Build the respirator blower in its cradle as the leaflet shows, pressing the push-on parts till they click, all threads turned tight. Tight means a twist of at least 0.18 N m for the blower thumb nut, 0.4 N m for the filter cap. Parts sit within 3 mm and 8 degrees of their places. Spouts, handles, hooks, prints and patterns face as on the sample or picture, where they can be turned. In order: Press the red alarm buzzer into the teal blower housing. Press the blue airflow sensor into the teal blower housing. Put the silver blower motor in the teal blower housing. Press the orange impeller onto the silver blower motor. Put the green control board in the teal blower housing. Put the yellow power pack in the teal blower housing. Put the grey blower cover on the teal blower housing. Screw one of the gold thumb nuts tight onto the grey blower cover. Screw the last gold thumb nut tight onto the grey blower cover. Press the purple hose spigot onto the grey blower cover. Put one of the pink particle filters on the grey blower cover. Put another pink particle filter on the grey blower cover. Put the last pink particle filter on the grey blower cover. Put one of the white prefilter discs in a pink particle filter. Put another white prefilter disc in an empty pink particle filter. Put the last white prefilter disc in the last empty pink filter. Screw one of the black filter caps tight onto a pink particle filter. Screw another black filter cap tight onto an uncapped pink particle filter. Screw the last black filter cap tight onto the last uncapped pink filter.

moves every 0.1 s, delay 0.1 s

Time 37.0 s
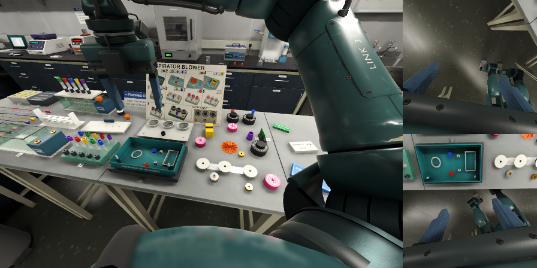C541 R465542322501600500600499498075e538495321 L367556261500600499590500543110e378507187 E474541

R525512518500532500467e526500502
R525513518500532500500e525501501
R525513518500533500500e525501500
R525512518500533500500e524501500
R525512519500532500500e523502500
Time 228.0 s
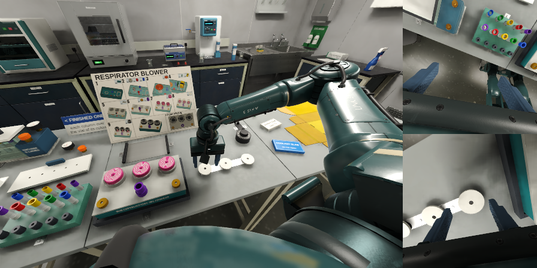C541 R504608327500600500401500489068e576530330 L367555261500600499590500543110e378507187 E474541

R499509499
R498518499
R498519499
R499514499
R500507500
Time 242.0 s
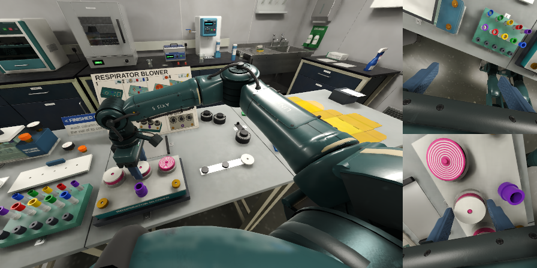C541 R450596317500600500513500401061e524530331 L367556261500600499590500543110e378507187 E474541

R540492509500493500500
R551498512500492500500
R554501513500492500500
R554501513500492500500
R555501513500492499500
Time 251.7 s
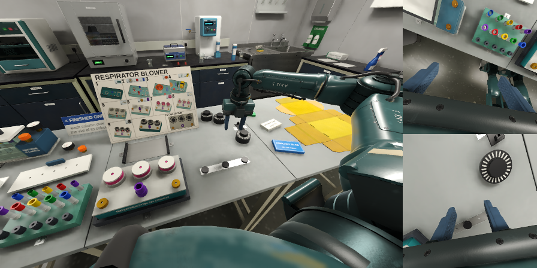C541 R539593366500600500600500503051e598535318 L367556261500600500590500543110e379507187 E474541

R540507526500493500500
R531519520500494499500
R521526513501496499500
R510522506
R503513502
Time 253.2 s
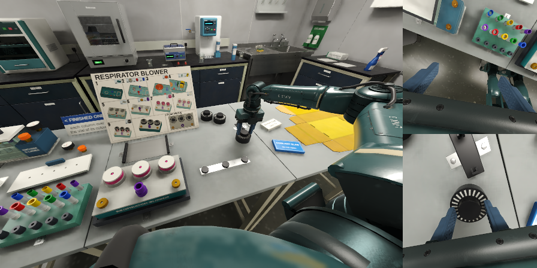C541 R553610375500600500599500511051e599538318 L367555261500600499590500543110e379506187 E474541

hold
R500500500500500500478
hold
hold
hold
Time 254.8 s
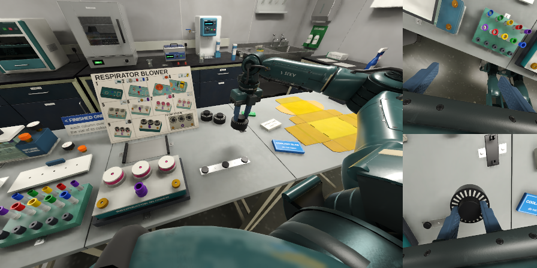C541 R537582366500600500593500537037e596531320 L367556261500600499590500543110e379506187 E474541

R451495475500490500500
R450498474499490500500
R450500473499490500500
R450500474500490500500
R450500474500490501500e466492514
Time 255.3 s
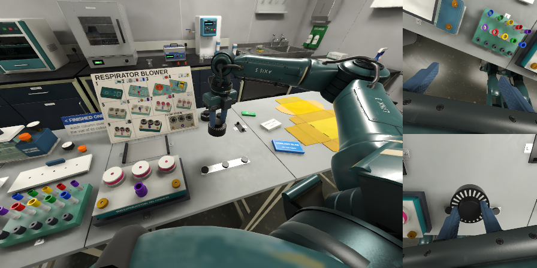C541 R510580353501600500584499554037e581528328 L367556261500600499590500543110e379506187 E474541

R450500473500490501500e462491513
R451500474500491500500e459494512
R450500474500491500500e456495510
R451500474500490500500
R451500474500490501500
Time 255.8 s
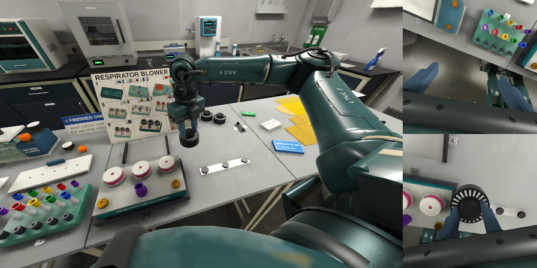C541 R484580338501600500573499569037e558524334 L367556261500600499590500543110e379506187 E474541

R451500474500490501500
R450500474500490501500
R450500473500490500500
R451500474500490500500e450498491
R451500474500490501500e450497487
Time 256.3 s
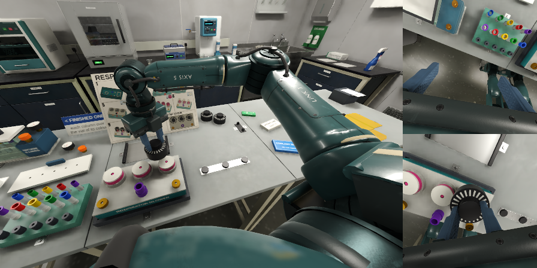C541 R457580324501600500559499581037e531524332 L367556261500600499590500543110e379506187 E474541

R450500474500491501500
R451500474500490500500
R454504476500490500500
R461512479500490501500
R473518486500492501500
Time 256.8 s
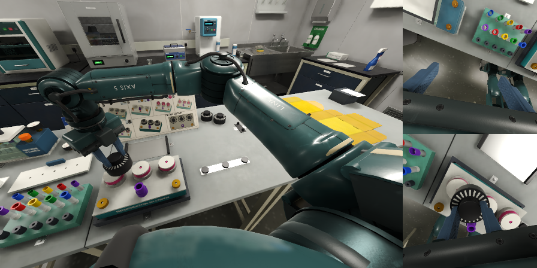C541 R434582312501600500545500590037e510525324 L367556261500600499590500543110e379506187 E474541

R488519494
R497514499500498500500
R500509501
hold
R501502500
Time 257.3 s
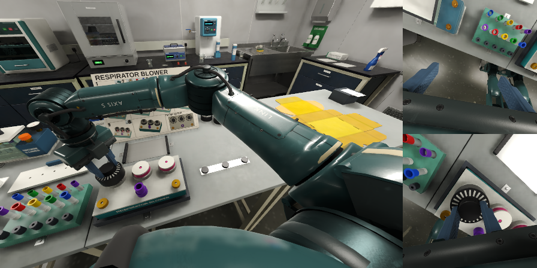C541 R428589310500600500539500592037e502530320 L367556261500600499590500543110e379506187 E474541

hold
hold
hold
R499502502
R499505503500500501500
R500506502
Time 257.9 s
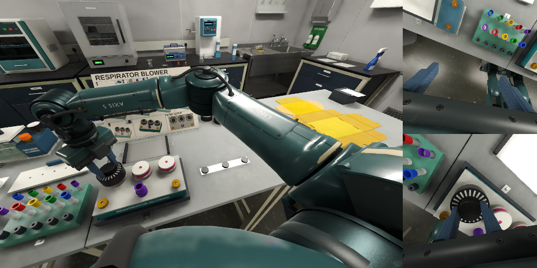C541 R428590310500600500539500592037e502530320 L367556261500600499590500543110e379506187 E474541

R501504501
hold
R500501501
R499501501
hold
R499501500
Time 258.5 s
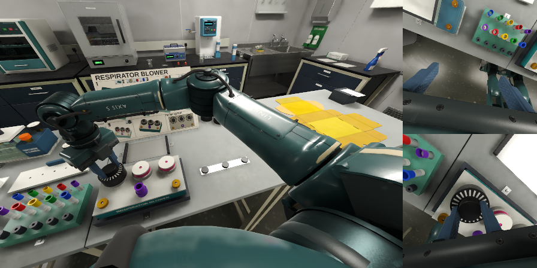C541 R428592311499600499539501592037e503531321 L367556261500600499590500543110e378506187 E474541

R499501499
R499501498
R500501498
R501501499
R502500501
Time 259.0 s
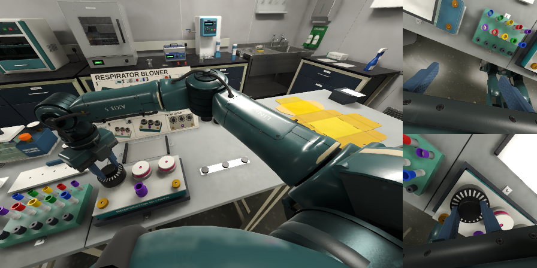C541 R428592310500600500539500592037e503531320 L367556261500600499590500543110e379506187 E474541

R501501501
R499503500
R499503500
hold
hold
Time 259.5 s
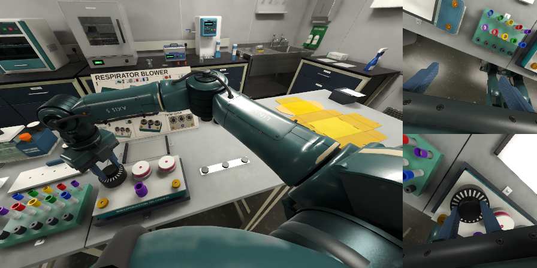C541 R428593310500600500539500592037e503532320 L367556261500600499590500543110e379506187 E474541

hold
R500499500500522501500
R500499500500544501500
R500500501500552501500
R500500501499552501500
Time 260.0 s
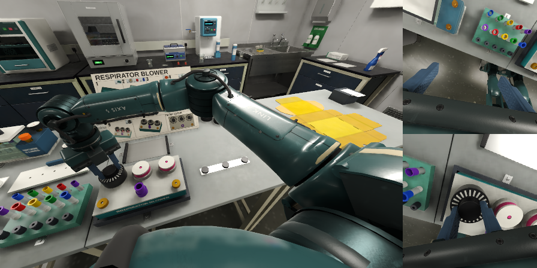C541 R428593310500600500579500562037e502531320 L367556261500600499590500543110e379506187 E474541

R500500501499553501500
R500500500499553501500e500492499
R500500500499553501500
R500500500499552501500
R500500500499552501500
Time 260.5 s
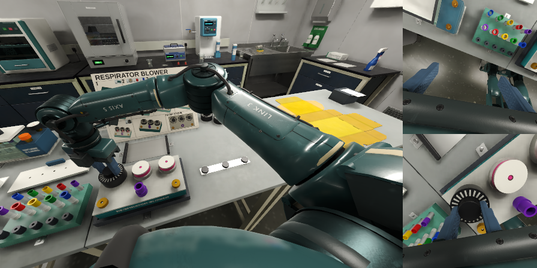C541 R428593310501600500598500478037e502528319 L367556261500600499590500543110e379506187 E474541

R500500500499553501500
R500500500500553501500
R500500500500553501500
R501500500500553501500
R501500500500553501500
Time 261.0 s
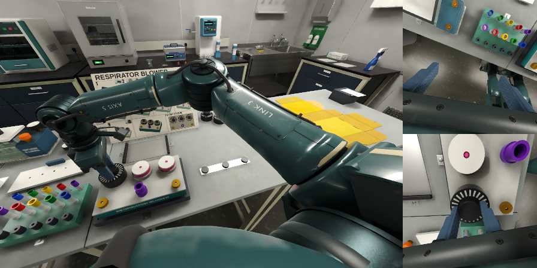C541 R428593310500600500536500407037e502526319 L367556261500600499590500543110e379506187 E474541

R500500500500552501500
R500500500500552501500
R500500500500553501500
R500500500500553501500
R500500500499552501500
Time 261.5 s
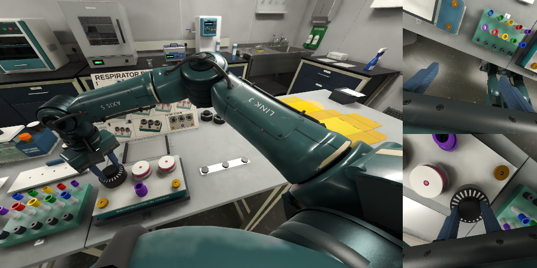C541 R428593310500600500443500418037e502524318 L367556261500600499590500543110e379506187 E474541

R500499500499552501500e500490497
R500499500499553501500
R500500500499553501500
R500499500500552502500
R500499500500553502500
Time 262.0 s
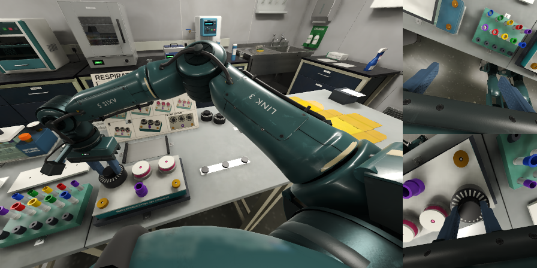C541 R428593310501600500400501501037e501520316 L367556261500600499590500543110e379506187 E474541

R500500500500553502500
R500499500500553502500
R499499500500553502500
R499499500500549502500
R499499500500531502500
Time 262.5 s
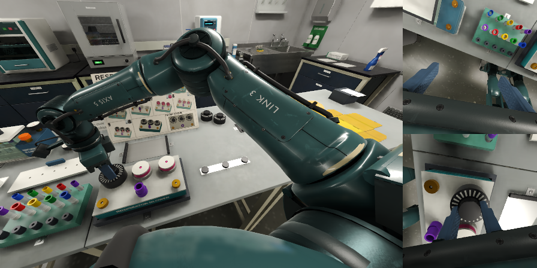C541 R428594310500600500452501588037e499515313 L367556261500600499590500543110e379506187 E474541

hold
hold
hold
R499499501501500501510
R499499501501500501507
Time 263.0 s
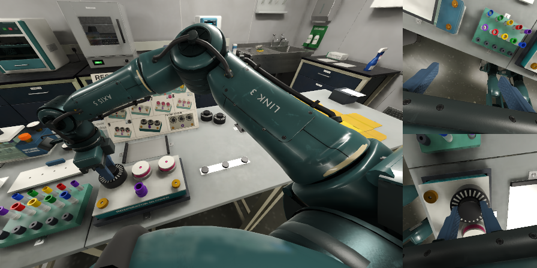C541 R428593310500600500461500592042e499514313 L367556261500600499590500543110e379506187 E474541

R500500500
hold
R501501500500488500500
R501500500500466500500
R500500500500450499500
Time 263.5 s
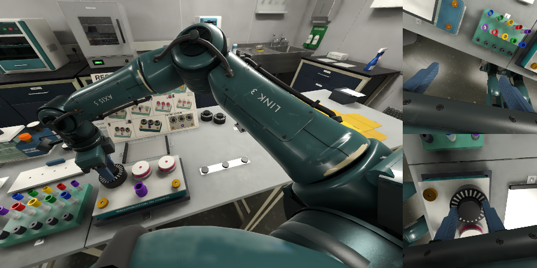C541 R428593310499600500441500581044e500515314 L367556261500600499590500543110e379506187 E474541

R500500501501445499500
R500501500501444500500
R500500499501444500500
R500500500501445500500
R500500500500445500500
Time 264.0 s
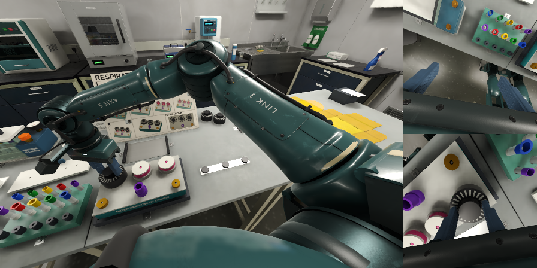C541 R428593310499600500400499491044e501520317 L367556261500600499590500543110e379506187 E474541

R500501500500445500500
R500501500501445500500
R500500500501445500500
R500500500501445500500e499503501
R500500501501444499500
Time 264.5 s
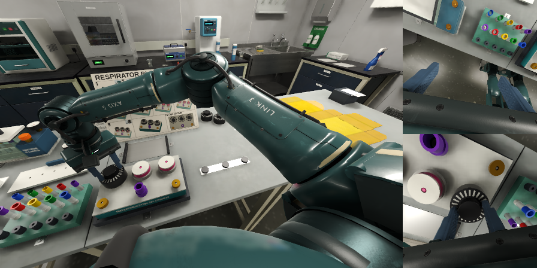C541 R428594310499600500456500410044e502524318 L367556261500600499590500543110e379506187 E474541

R500500500501444499500
R500500499500445500500
R500500500500445500500
R500501500501444500500
R500501500501444500500
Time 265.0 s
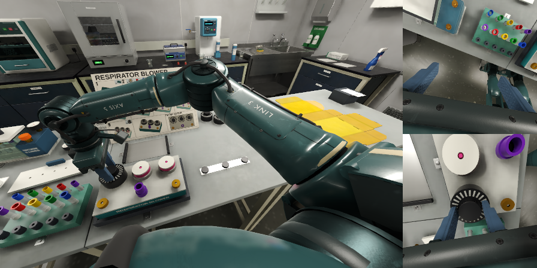C541 R428594310500600500555500416044e502527319 L367556261500600499590500543110e379506187 E474541

R500500500500445500500
R500500500500445500500
R500500500501444500500
R500500500501444500500
R500500500501445499500
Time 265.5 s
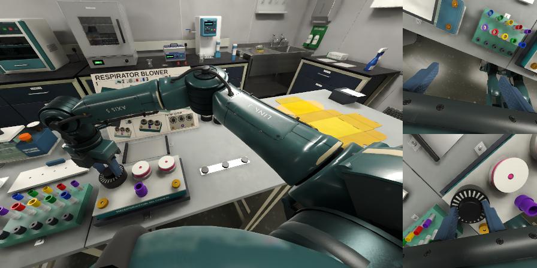C541 R428594310499600500600501504044e503530320 L367556261500600499590500543110e379506187 E474541

R500500500501445499500
R500500500500444500500
R500500500500444500500
R500500500501445500500
R500500500501445500500
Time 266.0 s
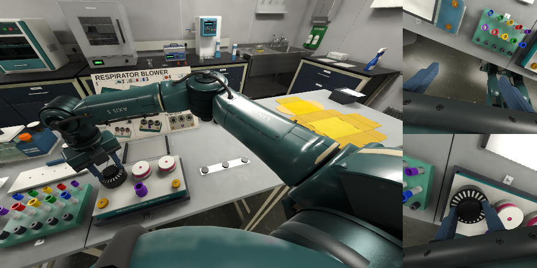C541 R428594310499600500548500588044e503533321 L367556261500600499590500543110e378506187 E474541

R500501500500457500500
R500501500500479500500
R500500500
R500499500501499500500
R500500500500500500488
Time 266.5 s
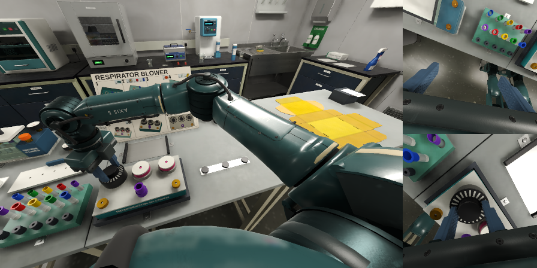C541 R428594310499600500511500599044e503534321 L367556261500600499590500543110e379506187 E474541

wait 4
R500500500500500500493
hold
hold
R500500500500523500500e499495499
R500500500500546500500
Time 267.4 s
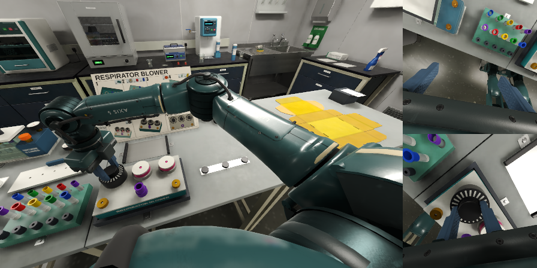C541 R428594310499600500514500599038e503533321 L367556261500600499590500543110e379506187 E474541

R500500500499554500500
R500500500499555500500
R500500500499556500500
R500500500499556501500
R500500500499556501500
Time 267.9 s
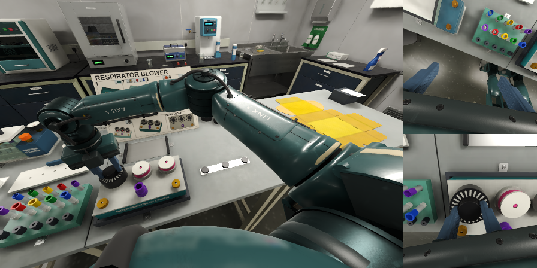C541 R428594310500600501595499531038e502531320 L367556261500600499590500543110e379507187 E474541

R500500500499555501500
R500500500499555502500
R500500500499555502500e503495501
R500500500499556502500
R500500501499556502500
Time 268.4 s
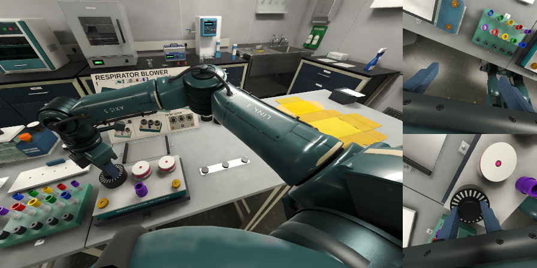C541 R428594310501600500576500434038e502529319 L367556261500600499590500543110e379506187 E474541

R500500501500556501500
R500500501500556501500
R500500500500555501500e499491498
R500500500500555501500
R500500500500555501500
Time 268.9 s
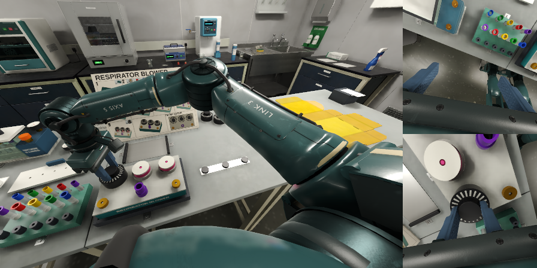C541 R428594310500600500483500402038e502525319 L367556261500600499590500543110e379506187 E474541

R500500500499556501500
R500500500499556501500
R500500500499555501500
R500500500499555501500
R500500500499556501500
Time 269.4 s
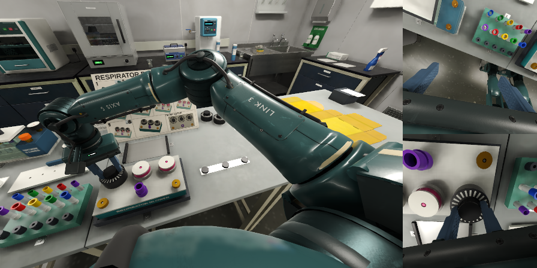C541 R428594310500600501411501455038e501523318 L367556261500600499590500543110e379506187 E474541

R500500500499555502500
R500500500499555502500e500488496
R500500500499555502500
R500500500499556502500
R500500500500556502500
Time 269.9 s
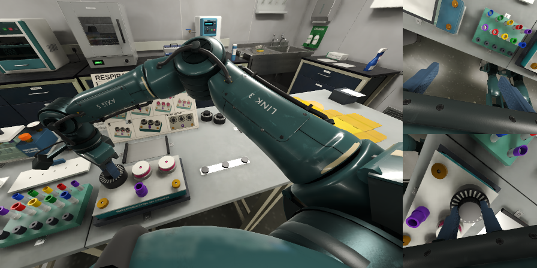C541 R428595310500600500421500561038e500517315 L367556261500600499590500543110e379506187 E474541

R500500500500552501500
R501500500500489500500
hold
hold
hold
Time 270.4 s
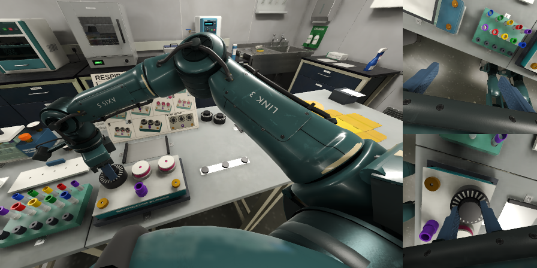C541 R428595310499600499429500571037e500517315 L367556261500600499590500543110e379506187 E474541

hold
R501500501501508499500
R501500501501517499500
R500500500500515500500
hold
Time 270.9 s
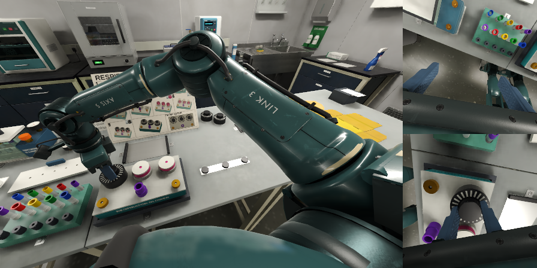C541 R428595310500600500438500578038e500516314 L367556261500600499590500543110e379506187 E474541

R501500500500505500500
hold
hold
hold
hold
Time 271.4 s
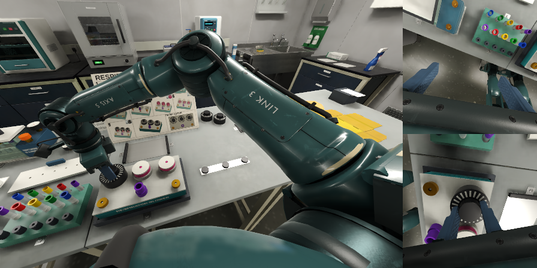C541 R428595310500600500440500580037e500516314 L367556261500600499590500543110e379506187 E474541

hold
hold
hold
hold
hold
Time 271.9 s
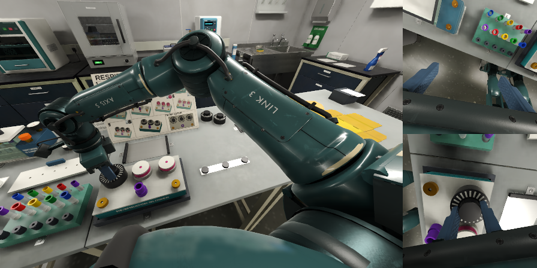C541 R428595310500600500440500580037e500516314 L367556261500600499590500543110e379506187 E474541

hold
hold
hold
hold
R501500500500502500510
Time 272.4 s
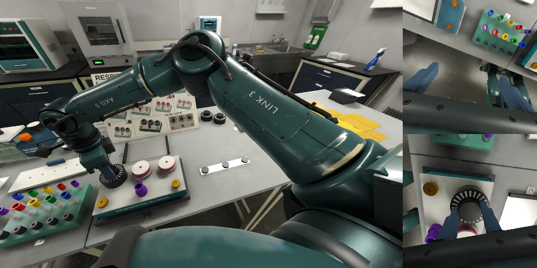C541 R428595310500600500440500580037e500516314 L367556261500600499590500543110e379506187 E474541

R501500500500502500507
hold
hold
R500499500
R502490501500497500500
